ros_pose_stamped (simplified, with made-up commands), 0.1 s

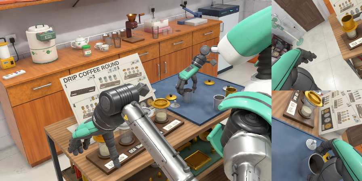R 490 -314 57, 1 0 -100, 53 85 1, 47, tips 15 15 124, 24 77 125, 6 77 125, -10 40 62, -21 39 56. L 349 447 243, 0 0 -100, -100 1 0, 96, tips 15 12 123, 21 -106 124, 4 -106 125, -13 -107 122, -28 -104 102. Base. Camera -84 818 685, 56 -70 -43, -80 -60 -7
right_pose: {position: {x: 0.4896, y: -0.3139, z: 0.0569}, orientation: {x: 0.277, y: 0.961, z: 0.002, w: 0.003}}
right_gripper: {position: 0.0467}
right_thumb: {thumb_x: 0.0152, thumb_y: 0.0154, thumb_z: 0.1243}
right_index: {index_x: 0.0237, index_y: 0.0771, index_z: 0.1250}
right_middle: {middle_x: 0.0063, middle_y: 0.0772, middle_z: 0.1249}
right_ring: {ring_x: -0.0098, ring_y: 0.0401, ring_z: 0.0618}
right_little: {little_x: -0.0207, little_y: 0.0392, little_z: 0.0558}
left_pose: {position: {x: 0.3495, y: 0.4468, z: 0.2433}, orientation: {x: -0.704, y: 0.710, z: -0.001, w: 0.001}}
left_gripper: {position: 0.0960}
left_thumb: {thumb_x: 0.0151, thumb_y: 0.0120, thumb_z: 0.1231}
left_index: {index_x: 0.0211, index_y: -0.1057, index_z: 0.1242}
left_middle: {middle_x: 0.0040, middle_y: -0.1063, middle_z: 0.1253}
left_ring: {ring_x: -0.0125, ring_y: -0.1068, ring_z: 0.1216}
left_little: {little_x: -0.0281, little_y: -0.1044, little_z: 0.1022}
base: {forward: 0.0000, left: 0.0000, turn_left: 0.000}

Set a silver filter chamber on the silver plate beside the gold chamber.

right_pose: {position: {x: 0.4896, y: -0.3139, z: 0.0571}, orientation: {x: 0.277, y: 0.961, z: 0.002, w: 0.003}}
right_gripper: {position: 0.0317}
right_thumb: {thumb_x: 0.0160, thumb_y: 0.0286, thumb_z: 0.1226}
right_index: {index_x: 0.0235, index_y: 0.0693, index_z: 0.1240}
right_middle: {middle_x: 0.0062, middle_y: 0.0694, middle_z: 0.1238}
right_ring: {ring_x: -0.0098, ring_y: 0.0401, ring_z: 0.0588}
right_little: {little_x: -0.0200, little_y: 0.0399, little_z: 0.0545}
